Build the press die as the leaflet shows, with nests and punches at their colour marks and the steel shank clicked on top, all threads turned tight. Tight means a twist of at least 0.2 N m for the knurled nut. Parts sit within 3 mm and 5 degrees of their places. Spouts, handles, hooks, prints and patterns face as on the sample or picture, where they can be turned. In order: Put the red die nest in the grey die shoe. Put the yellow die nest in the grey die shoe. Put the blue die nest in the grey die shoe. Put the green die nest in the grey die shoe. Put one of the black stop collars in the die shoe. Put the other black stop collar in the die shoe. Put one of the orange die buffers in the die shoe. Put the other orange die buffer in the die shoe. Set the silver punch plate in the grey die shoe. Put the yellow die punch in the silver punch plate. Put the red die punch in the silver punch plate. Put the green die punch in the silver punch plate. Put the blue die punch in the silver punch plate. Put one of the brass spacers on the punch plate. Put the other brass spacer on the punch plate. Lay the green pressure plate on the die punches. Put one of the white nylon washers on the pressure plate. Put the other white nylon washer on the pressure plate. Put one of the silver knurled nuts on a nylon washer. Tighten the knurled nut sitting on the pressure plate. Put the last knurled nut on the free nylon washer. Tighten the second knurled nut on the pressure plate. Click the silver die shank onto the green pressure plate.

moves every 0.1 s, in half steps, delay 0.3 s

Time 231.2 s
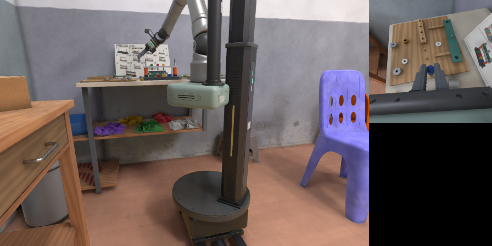C515 R428480613423563491488499599014e515395551

R605486504500492500500
R605496504499492499500
R599508502499494499500
R579526502500494500500
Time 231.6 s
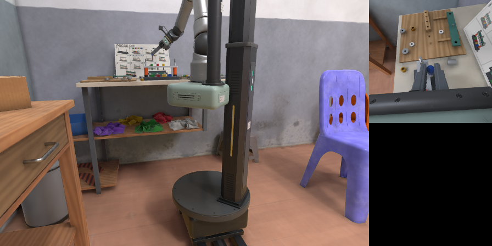C515 R452476613423563486482499598014e523392547

R554538502500494500500
R527536501
R508526500
R500514500
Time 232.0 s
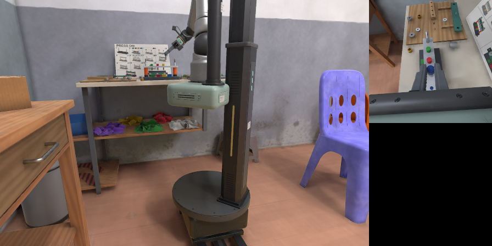C515 R471479613424563483477499597014e528394549

hold
hold
hold
R501508501
